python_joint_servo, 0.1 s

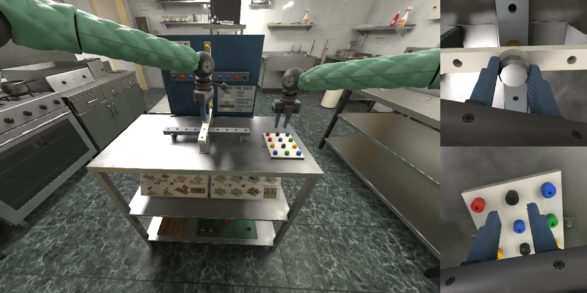R joints 122 47 -124 102 -71 77 -132, 787 -293 75, 0 0 -100, -3 -100 0, 32. L joints 125 28 -121 100 118 -74 133, 772 70 130, 0 1 -100, -96 29 0, 32. Torso joints 536. Camera 150 -2 429, 80 1 -61, 1 -100 0
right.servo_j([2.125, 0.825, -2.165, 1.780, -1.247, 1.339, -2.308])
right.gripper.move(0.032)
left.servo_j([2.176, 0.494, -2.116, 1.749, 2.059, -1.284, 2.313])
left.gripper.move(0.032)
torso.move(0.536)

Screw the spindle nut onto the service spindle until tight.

right.servo_j([2.126, 0.825, -2.165, 1.781, -1.246, 1.340, -2.308])
left.servo_j([2.131, 0.519, -2.053, 1.750, 2.019, -1.322, 1.880])
left.gripper.move(0.023)
